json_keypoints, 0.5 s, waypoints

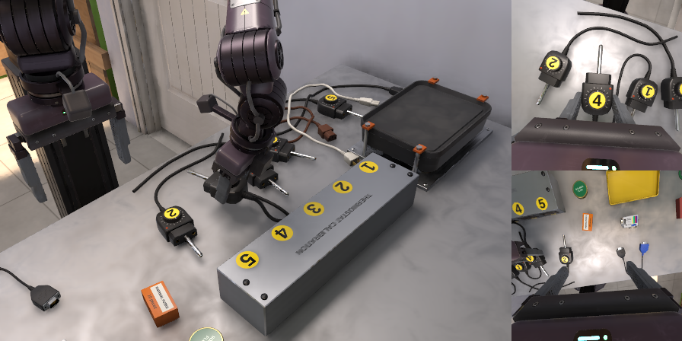R 513 -158 229, 0 0 -100, 0 -100 0, 110. L 504 88 60, -32 -10 -94, -29 96 0, 54. Camera 1080 -308 645, -62 48 -62, 64 77 -4
{"right": {"points": [513.7, -157.5, 349.5, 513.5, -92.6, 229.5, 513.4, -222.6, 229.5]}, "left": {"points": [542.8, 99.7, 172.4, 493.2, 123.1, 59.4, 514.8, 52.0, 59.7]}}

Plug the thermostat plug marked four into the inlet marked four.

{"right": {"points": [513.4, -157.1, 349.6, 513.4, -92.2, 229.6, 513.3, -222.2, 229.7]}, "left": {"points": [518.6, 89.7, 301.5, 475.8, 119.4, 188.7, 480.3, 54.9, 188.5]}}
